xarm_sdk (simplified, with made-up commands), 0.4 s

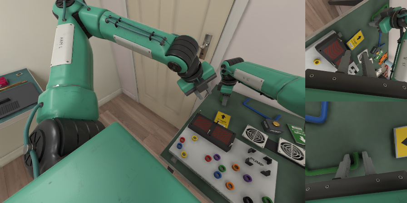R 725 59 14, 3 -26 -97, -99 -12 0, 28. L 491 132 184, 51 -34 -79, 65 -45 61, 26. Base. Camera 115 57 475, 51 48 -72, 68 -73 0
right.set_servo_cartesian([724.6, 58.8, 14.4, 179.9, -14.9, -82.9])
right.set_gripper_position(218)
left.set_servo_cartesian([491.4, 132.0, 183.6, 142.2, -0.2, 55.7])
left.set_gripper_position(202)
base.move(0.0, 0.0, 0.0)

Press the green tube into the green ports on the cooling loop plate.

right.set_servo_cartesian([724.8, 58.6, 14.3, 179.9, -14.9, -82.9])
right.set_gripper_position(1)
left.set_servo_cartesian([491.4, 132.2, 183.5, 142.2, -0.2, 55.7])
base.move(-0.1, 0.0, 0.0)
